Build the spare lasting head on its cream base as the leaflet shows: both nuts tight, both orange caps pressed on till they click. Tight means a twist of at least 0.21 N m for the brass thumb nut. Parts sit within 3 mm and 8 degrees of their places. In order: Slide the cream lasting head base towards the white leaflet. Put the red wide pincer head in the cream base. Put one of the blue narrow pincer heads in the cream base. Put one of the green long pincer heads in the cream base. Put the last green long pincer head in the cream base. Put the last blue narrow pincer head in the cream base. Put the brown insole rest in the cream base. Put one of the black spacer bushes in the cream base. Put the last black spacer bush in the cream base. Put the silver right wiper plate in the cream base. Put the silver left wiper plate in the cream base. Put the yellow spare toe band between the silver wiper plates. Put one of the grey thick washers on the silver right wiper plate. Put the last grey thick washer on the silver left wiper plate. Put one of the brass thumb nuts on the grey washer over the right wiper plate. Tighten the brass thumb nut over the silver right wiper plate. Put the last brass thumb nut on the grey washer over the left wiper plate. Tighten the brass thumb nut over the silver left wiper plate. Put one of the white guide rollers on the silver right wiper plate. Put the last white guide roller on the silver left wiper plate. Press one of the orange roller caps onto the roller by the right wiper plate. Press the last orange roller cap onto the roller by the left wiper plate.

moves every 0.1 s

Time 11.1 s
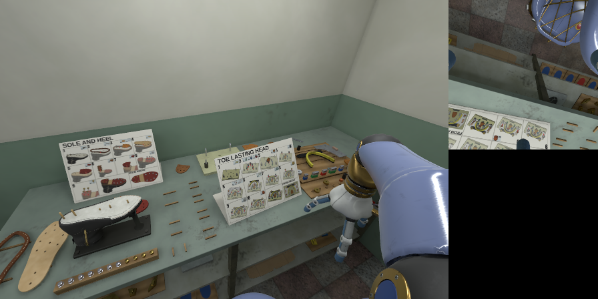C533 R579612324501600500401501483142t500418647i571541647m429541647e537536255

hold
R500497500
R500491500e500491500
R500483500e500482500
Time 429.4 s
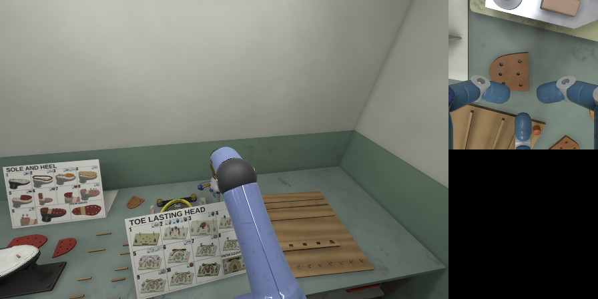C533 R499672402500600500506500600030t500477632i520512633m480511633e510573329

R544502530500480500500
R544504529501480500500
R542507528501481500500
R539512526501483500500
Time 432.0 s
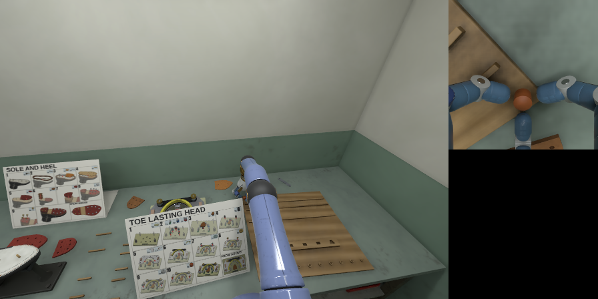C533 R531697424500600500458500591030t500477632i520512633m480511633e530607347

Rt500503500i498498500m503499500
Rt500505500i496497500m504498500
Rm504498500
Rt500504500i496498500m504497500
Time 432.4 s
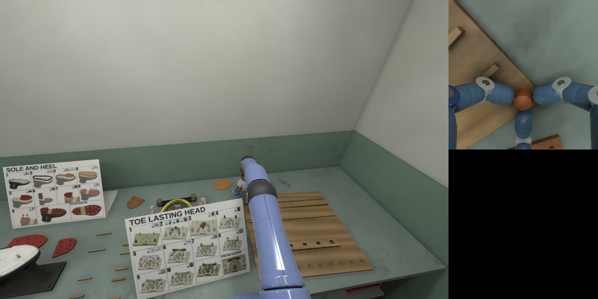C533 R531697424500600500458500591022t500482632i517509633m484510633e530607347

Rt500503501i495498500m504497500
Rt500503501i496498500m504497500
Rt500504500i496497500m505498500
Rt500500499i499499499m501500499
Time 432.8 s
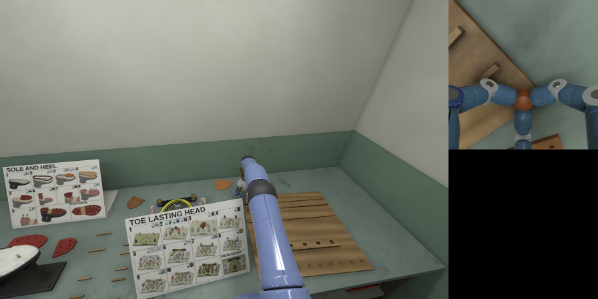C533 R531697424500600500458500591015t500484633i513508633m487507633e530607347

Rt500502498i496497497m504498497
Rt500504496i492496494m507496494
Rt500506496i491495494m509495494
hold
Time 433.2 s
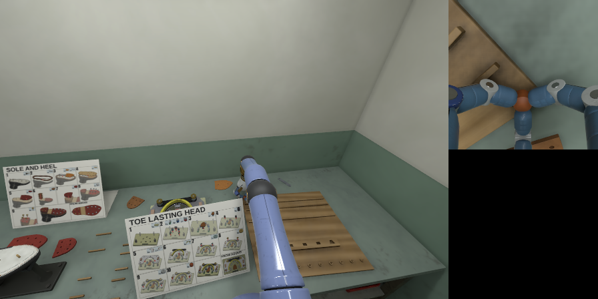C533 R531697424500600500458500591013t500485632i512507632m488507632e530607347

hold
Rm507496495
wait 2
R500490500
R499479499
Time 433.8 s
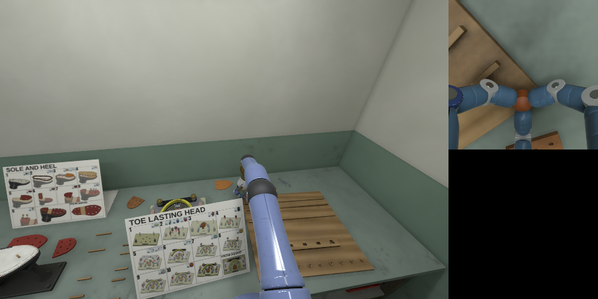C533 R531695424500600500458500591013t500485632i512507632m488507632e530606347

R493467496500499500500
R484461492500498500500
R470463487500497500500
R459470482500496500500
